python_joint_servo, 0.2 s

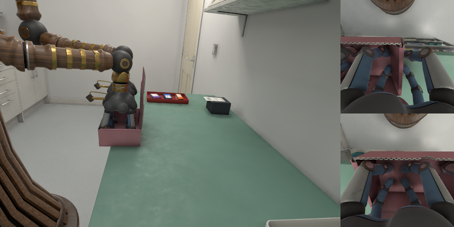R joints -5 4 -21 83 0 -88 -20, 513 -50 878, -1 -3 -100, 69 72 -3, 41, tips 0 -32 177, 29 0 176, 0 28 175, -30 0 176. L joints -21 -1 5 89 4 -88 -28, 509 101 886, -1 -6 -100, -72 69 -4, 50, tips 0 34 179, 38 0 179, 1 -36 181, -35 0 179. Torso joints 690. Base. Camera 586 -800 1266, 15 92 -36, 99 -13 9
right.servo_j([-0.088, 0.067, -0.367, 1.454, 0.001, -1.542, -0.355])
right.gripper.move(0.041)
right.move_thumb(0.000, -0.032, 0.177)
right.move_index(0.029, 0.000, 0.176)
right.move_middle(0.000, 0.028, 0.175)
right.move_ring(-0.030, 0.000, 0.176)
left.servo_j([-0.368, -0.009, 0.089, 1.553, 0.063, -1.535, -0.489])
left.gripper.move(0.050)
left.move_thumb(0.000, 0.034, 0.179)
left.move_index(0.038, 0.000, 0.179)
left.move_middle(0.001, -0.036, 0.181)
left.move_ring(-0.035, 0.000, 0.179)
torso.move(0.690)
base.move(0.000, 0.000, 0.000)

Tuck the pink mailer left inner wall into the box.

right.servo_j([-0.075, 0.051, -0.357, 1.440, 0.017, -1.487, -0.392])
right.gripper.move(0.046)
right.move_thumb(0.000, -0.032, 0.178)
right.move_index(0.032, 0.000, 0.178)
right.move_middle(0.000, 0.032, 0.177)
right.move_ring(-0.031, 0.000, 0.177)
left.servo_j([-0.367, -0.007, 0.090, 1.552, 0.057, -1.541, -0.491])
left.gripper.move(0.033)
left.move_thumb(0.000, 0.028, 0.179)
left.move_middle(0.000, -0.034, 0.179)
left.move_ring(-0.029, 0.000, 0.179)
torso.move(0.689)
